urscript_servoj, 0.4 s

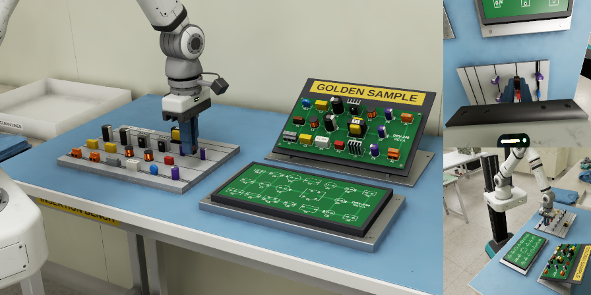R joints -10 36 113 0 31 76, 543 89 69, 0 0 -100, -91 -41 0, 11. Torso joints 569. Base. Camera -53 -915 553, 51 76 -39, 82 -57 -5
servoj([-0.1818, 0.6338, 1.9642, 0.0006, 0.5446, 1.3280])
rq_move(230)
set_torso([0.569])
set_base([0.000, 0.000, 0.0000])

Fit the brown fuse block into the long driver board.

servoj([-0.0184, 0.5870, 1.9186, -0.0003, 0.6396, 1.1652])
rq_move(254)
set_base([0.000, 0.000, 0.0001])
